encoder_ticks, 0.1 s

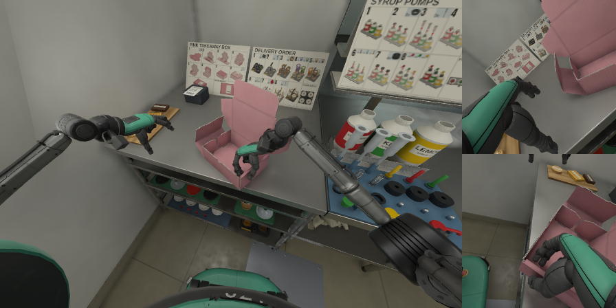R joints 45 23 -45 96 65 -83 -5, 436 10 65, -33 3 -94, 49 86 -15, 25, tips 16 25 124, 23 65 125, 6 64 124, -10 42 59, -22 41 52. L joints -2 62 9 118 68 -47 -4, 497 318 144, 29 -12 -95, -86 39 -32, 95, tips 15 8 124, 24 -101 125, 7 -102 125, -10 -40 66, -21 -39 59. Torso joints 273. Base. Head 7 42. Camera 119 17 508, 67 8 -73, 12 -99 -1
2559,2306,1540,3142,2785,1106,1994,25,16,25,124,23,65,125,6,64,124,-10,42,59,-22,41,52,2020,2758,2146,3389,2823,1513,1999,95,15,8,124,24,-101,125,7,-102,125,-10,-40,66,-21,-39,59,273,0,0,2048,2126,2526

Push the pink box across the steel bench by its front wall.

2561,2319,1550,3190,2759,1103,2051,28,16,25,124,23,68,125,6,67,125,-10,41,64,-21,39,56,2020,2758,2145,3389,2822,1513,1998,94,15,8,125,23,-101,125,7,-102,125,-10,-40,66,-21,-39,59,273,0,0,2048,2126,2526
